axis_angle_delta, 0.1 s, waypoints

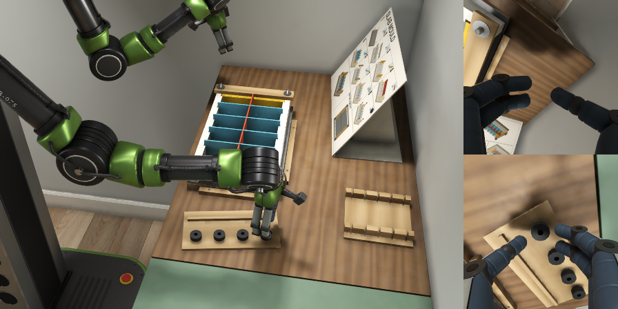R 664 -121 915, 0 -2 -100, -22 -98 2, 34, tips 0 -26 146, 12 25 147, -12 25 147. L 449 488 1021, 17 13 -98, -49 87 3, 21, tips 0 20 129, 12 -18 130, -12 -18 131. Base. Camera 730 -963 1833, -13 75 -64, 99 17 0

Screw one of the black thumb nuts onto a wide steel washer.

right position: 0.0 0.0 -0.3; rotation: 0.04 -0.16 -0.99 0.7; gripper: 3.4; thumb: 0.0 0.0 0.0; index: 0.0 0.0 0.0; middle: 0.0 0.0 0.0
left position: 0.0 0.1 0.0; gripper: 2.1; thumb: 0.0 0.0 0.0; index: 0.0 0.0 0.0; middle: 0.0 0.1 -0.1
base: 0.0 0.0 -0.1
